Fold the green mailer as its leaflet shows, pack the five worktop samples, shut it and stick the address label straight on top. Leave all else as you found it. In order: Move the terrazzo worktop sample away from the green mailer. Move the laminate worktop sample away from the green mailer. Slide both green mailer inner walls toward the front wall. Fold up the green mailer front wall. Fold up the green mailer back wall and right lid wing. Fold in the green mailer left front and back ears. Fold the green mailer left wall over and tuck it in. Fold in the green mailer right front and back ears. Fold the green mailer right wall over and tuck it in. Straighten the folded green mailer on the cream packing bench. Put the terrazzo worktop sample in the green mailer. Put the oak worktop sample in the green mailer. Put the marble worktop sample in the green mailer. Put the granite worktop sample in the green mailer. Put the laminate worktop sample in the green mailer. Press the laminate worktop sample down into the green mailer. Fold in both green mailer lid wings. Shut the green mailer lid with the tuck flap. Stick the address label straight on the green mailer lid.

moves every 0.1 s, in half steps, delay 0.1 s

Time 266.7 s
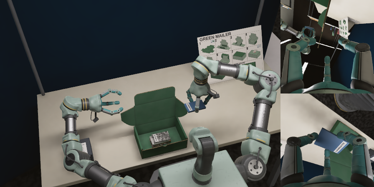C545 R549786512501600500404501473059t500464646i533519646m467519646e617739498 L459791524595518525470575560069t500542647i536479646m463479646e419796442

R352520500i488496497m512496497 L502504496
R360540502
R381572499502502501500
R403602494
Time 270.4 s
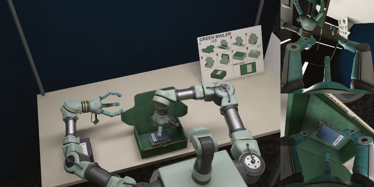C545 R513825510499600502405500468094t500445646i548528646m453527646e584763508 L459792524595518526470574560069t500542647i536479646m463479646e419797441

R500458496517440506500
R500482496520430505500m499501500
R499490497521428503500
R500494496522426500500
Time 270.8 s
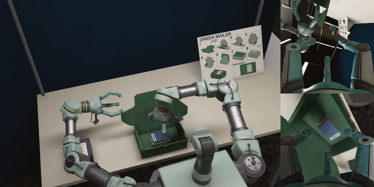C545 R512820510494599511424503435096t500444646i548528646m452528646e586757508 L459792524595518526470575560069t500542647i536479646m463479646e419797441

R498494495525428499500
R498494495526428497500
R498494495527428495500
R500494496528428493500
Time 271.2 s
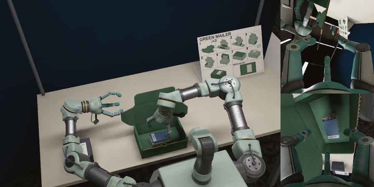C545 R511819509488597522458516410096t500444646i548528646m451528646e587754507 L459792524595518526470574560069t500542647i536479646m463479646e419797441

R500494496528430491500
R500494496529432490500
R500492496530434488500
R498494495527440489500
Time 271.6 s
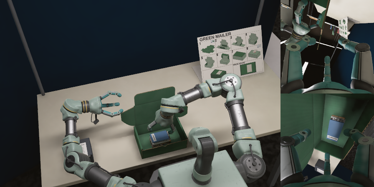C545 R511818509483593533499533406096t500444646i548528646m451528646e588750506 L459792524595518526470574560069t500542647i536479646m463479646e419797441

R500494496523450489500
R499496497515468492500
R503496499508486497500
hold
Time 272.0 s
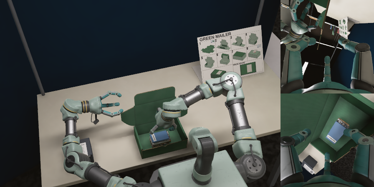C545 R510818509479590538522542412096t500444646i548528646m451528646e588747505 L459792524595518526470574560069t500542647i536479646m463479646e419797441

R504498497
R504498497500500500500
hold
R501510498t500509500i492495500m508495500 L517496492504500500500
R501530498t500512500i489494500m511494500 L543494485514500504500e502528492
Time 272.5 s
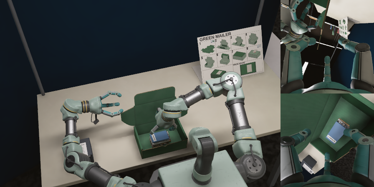C545 R510818509479590539522543412096t500444646i548528646m451528646e588747505 L459792524595518526470574560069t500542647i536479646m463479646e419798441

R499554497t500511500i489494500m511494500 L570494487515502505500
R500570496t500511500i490494500m510494500 L589492498514502504500
R500570496500498500500t500511500i490494500m510494500 L592494511510502502500
R502560496t500511500i490494500m510494500 L587496517512500503500
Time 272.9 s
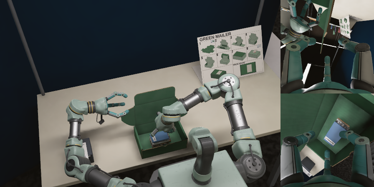C545 R510827509479590538522543412067t500459646i536521646m464521646e586754507 L471791523595518527469569565069t500542647i536479646m463479646e420803441

R503544499t500511500i490494500m510494500 L566496514520502505500
R503534499t500511500i490494500m510494500 L540496504531502510500
R503522499t500502500i497498499m503498499 L518494495539504512500
R501514498t500511496i487494495m514492494 L505494494544504514500
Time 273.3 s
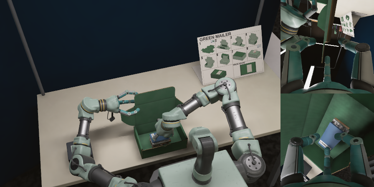C545 R510835509479590538523543412037t500473646i522510645m476514646e585759508 L481791525594518528467556576069t500542647i536479646m463479646e423806443

Rt500520492i477490489m525485487 L503496495544506514500
R500506500t500527487i470486482m532482480 L502496496546506515500
Rt500520490i477488486m524486485 L503496493546506515500m501500500
Rt500487507i514509509m486509509 L504494491546504515500
